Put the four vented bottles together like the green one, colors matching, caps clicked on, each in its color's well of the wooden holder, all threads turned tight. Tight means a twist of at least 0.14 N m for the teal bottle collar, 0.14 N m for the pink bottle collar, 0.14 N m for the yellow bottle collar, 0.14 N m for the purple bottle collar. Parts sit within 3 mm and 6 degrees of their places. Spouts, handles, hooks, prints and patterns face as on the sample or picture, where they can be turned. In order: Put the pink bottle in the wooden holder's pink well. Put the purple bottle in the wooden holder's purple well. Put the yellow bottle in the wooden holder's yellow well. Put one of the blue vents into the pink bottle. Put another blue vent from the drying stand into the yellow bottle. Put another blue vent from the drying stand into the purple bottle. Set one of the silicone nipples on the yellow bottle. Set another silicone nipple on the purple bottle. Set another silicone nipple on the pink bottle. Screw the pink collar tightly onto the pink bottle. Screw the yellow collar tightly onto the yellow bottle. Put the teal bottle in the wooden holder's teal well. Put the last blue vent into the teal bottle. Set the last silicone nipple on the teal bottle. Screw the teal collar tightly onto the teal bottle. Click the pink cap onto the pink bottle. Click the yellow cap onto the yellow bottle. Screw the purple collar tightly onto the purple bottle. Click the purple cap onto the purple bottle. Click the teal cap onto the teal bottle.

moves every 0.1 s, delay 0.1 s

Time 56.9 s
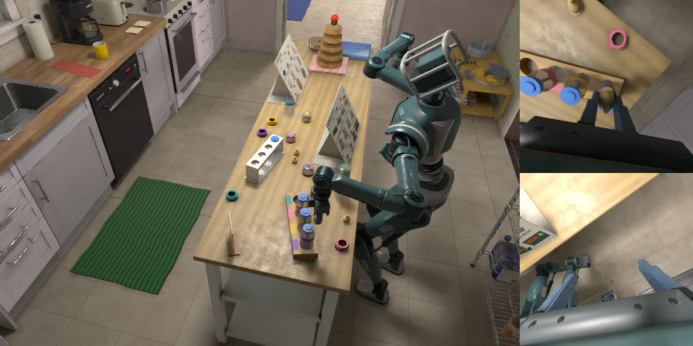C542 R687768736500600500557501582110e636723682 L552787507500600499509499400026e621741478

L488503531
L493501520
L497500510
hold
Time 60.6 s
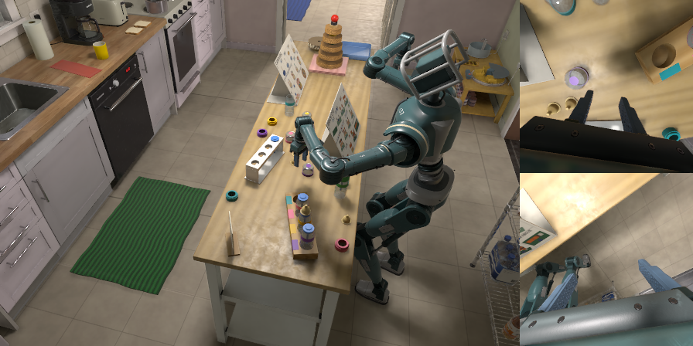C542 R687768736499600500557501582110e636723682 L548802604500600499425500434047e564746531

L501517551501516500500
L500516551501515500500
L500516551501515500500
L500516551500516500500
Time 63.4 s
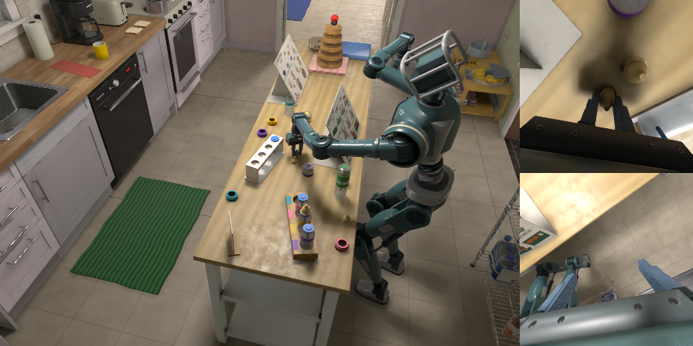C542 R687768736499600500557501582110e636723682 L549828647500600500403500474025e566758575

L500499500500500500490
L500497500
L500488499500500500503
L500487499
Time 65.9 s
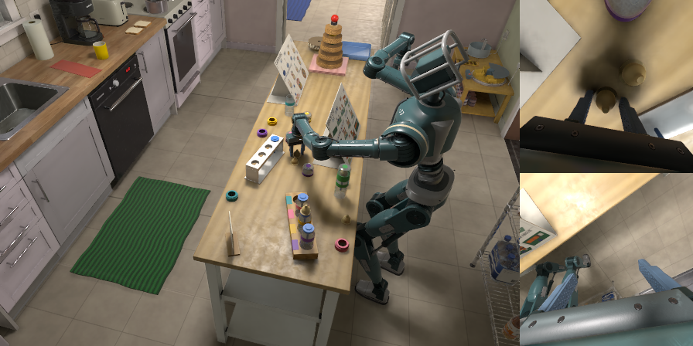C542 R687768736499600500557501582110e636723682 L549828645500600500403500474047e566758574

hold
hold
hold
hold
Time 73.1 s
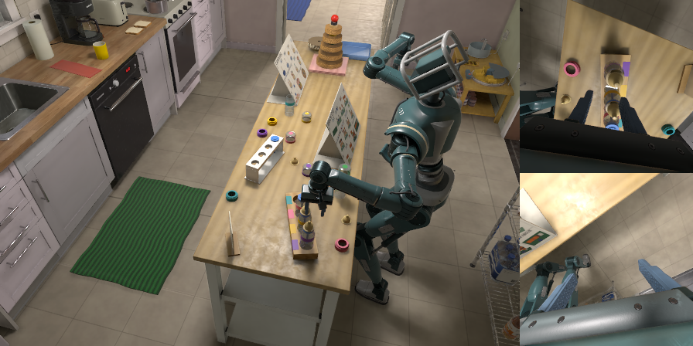C542 R687768736499600500557500582110e636723682 L557778505503600509403500524047e626738477

L533521528509514497500
L531530527509513497500
L532534526508513496500
L532535527508513496500
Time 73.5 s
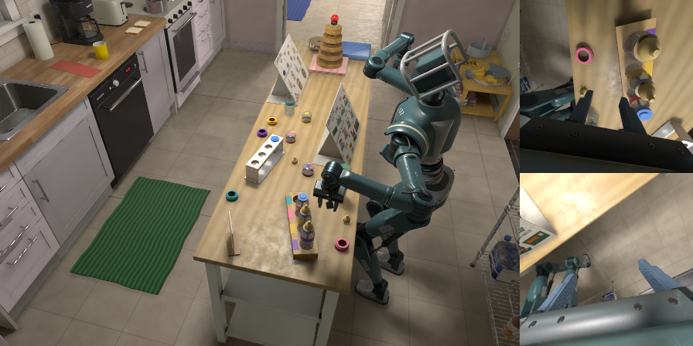C542 R687768736499600500557501582110e636723682 L572789517510597520410501543047e635740476

L532535526508513496500e512506499
L532535526508513495500e508506499
L532534526508513495500e503504500
Re500501501 L530531524507513495500e499503500
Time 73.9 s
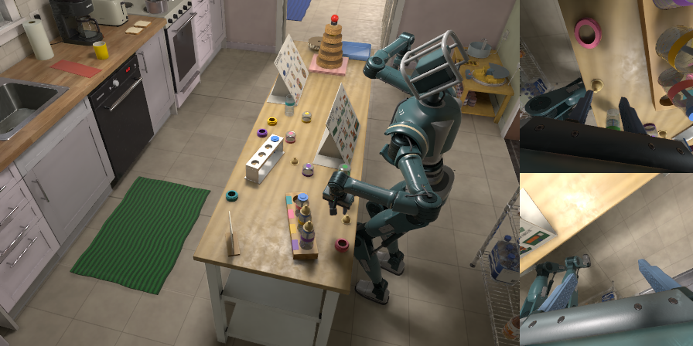C542 R687768736499600500557501582110e636723682 L584802527520594527418501558047e638742475

L527528521506511495500e497502500
L520520516504508497500e496500500
L513513510502506498500e496502500
L506506504501503499500e497500500
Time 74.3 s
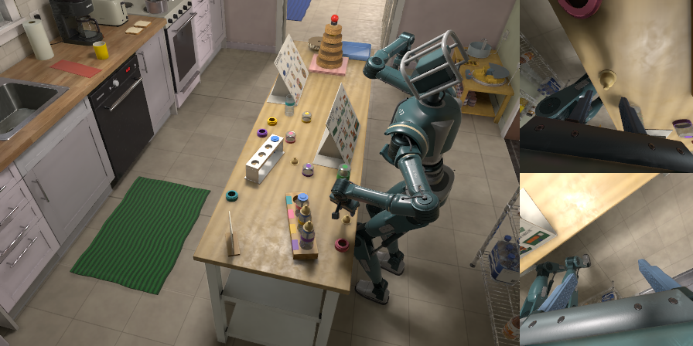C542 R687768736499600500557501582110e636724682 L595813535531590530429501570047e636743476

Le499499500
L500500500
hold
L500502500
L500511500
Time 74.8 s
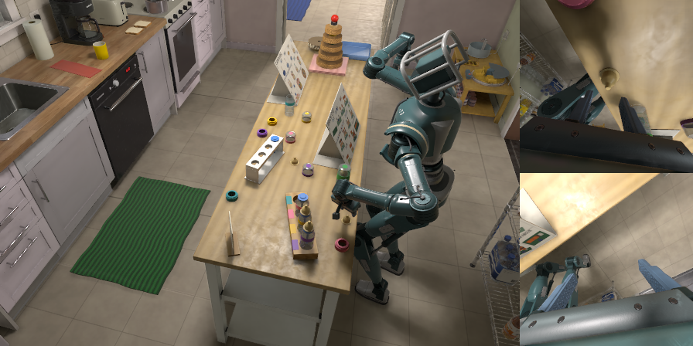C542 R687768736499600500557501582110e636724682 L596814535531590531429501570047e636742476

L500521500
L500524500
L499522500e491504501
L499516500
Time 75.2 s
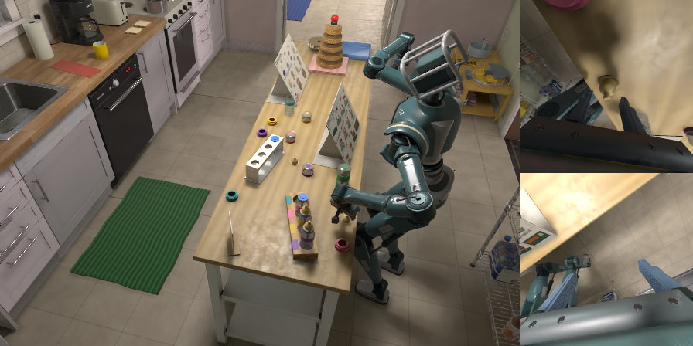C542 R687768736499600500557501582110e636723682 L596823535531590531429501570047e632743476

L499512500
L500506500
hold
hold
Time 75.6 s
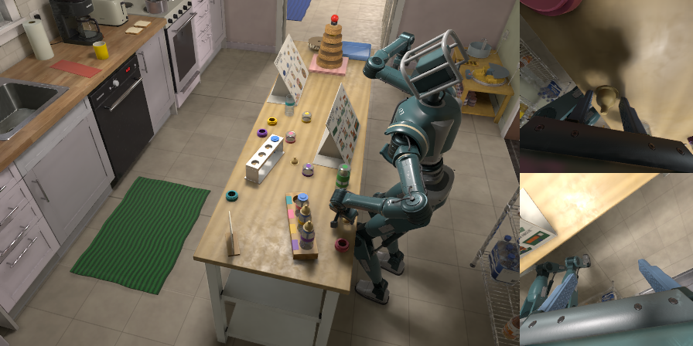C542 R687768736499600500557501582110e636723682 L595826535531590531429501570047e630743476

L501500500500500500476
hold
L500500500
hold
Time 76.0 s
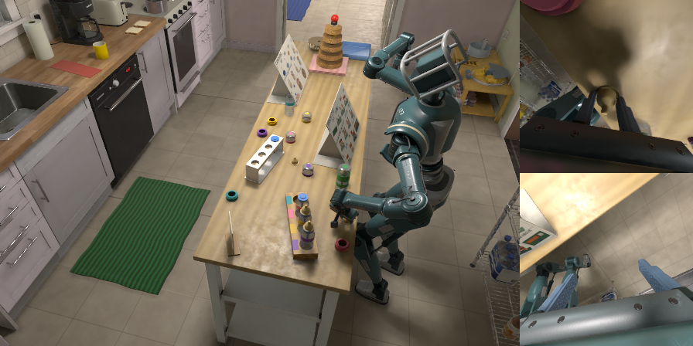C542 R687768736499600500557501582110e636723682 L596826535531590531429501570031e631743476

hold
hold
hold
L500499500500500500497
L500493500
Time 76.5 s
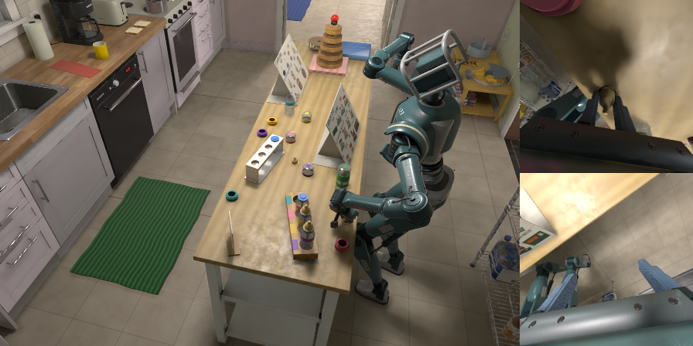C542 R687768736499600500557501582110e636723682 L596826535531590531429501570025e631743476

L499483500
L492473500500499500500
L482466499500498500500e500501500
L473462498500497500500e493506501
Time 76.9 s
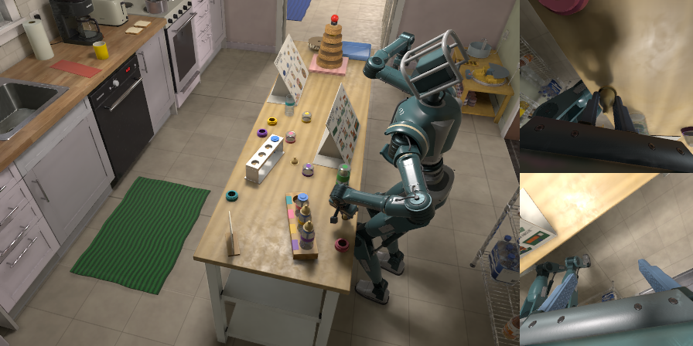C542 R687768736499600500557501582110e636723682 L592816535530590531428501569025e632743476

L467461497500497500500
L465461498501497500500
L464461498501497500500
L463464498500497499500
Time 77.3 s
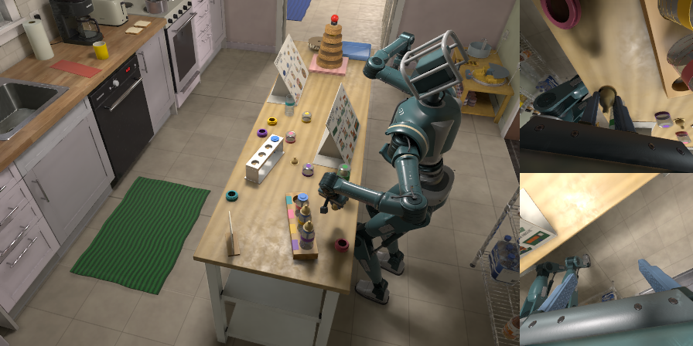C542 R687768736499600500557501582110e636724682 L575797534529590533424500565025e625744477

L461466498500496499500
L458472498500496500500
L455480497500496500500
L453489497500496500500
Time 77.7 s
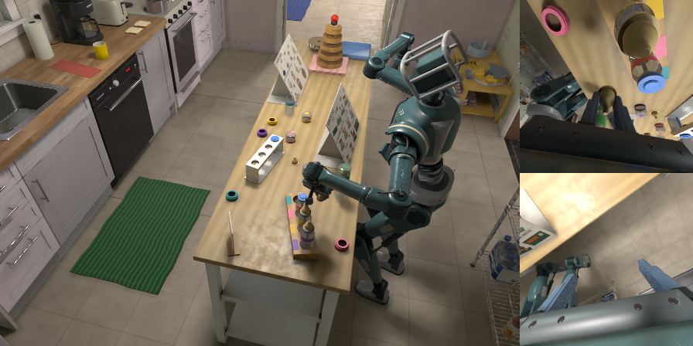C542 R687768736499600500557501582110e636724682 L556786533528590535421501561025e611742481

L455498497500496501500
L463502497499496501500
L474503497
L485502498
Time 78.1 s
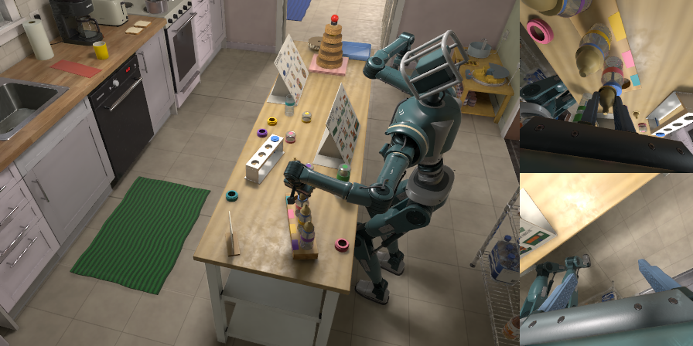C542 R687768736499600500557501582110e636724682 L542787532526590535418501557025e599741486

L494501499500499500500
hold
hold
L505501507
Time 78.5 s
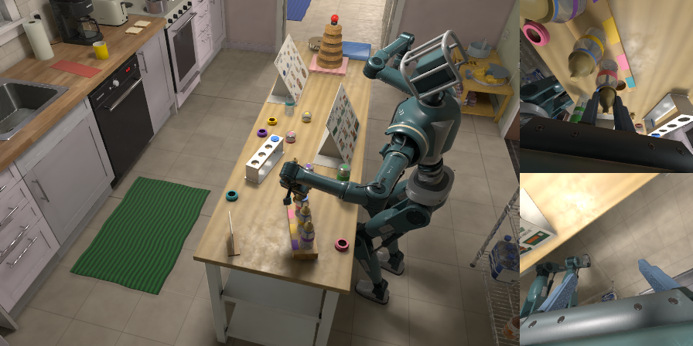C542 R687768736499600500557501582110e636724682 L542787532526590535418501557025e598741487

L509503514
L510506515
L509508512
L505509507
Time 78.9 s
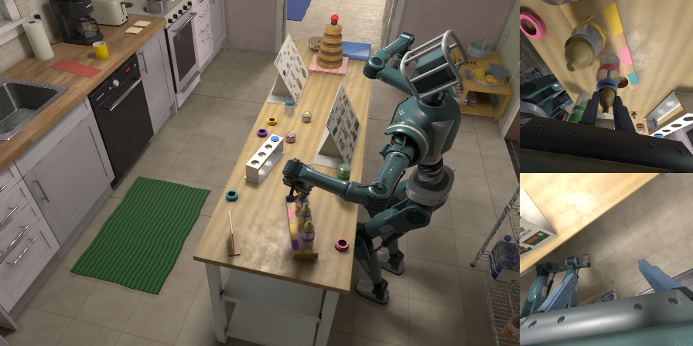C542 R687768736499600500557501582110e636724682 L546789538526590535418501557025e599741486

L502509502
L500507500
L500503500500500500518
hold
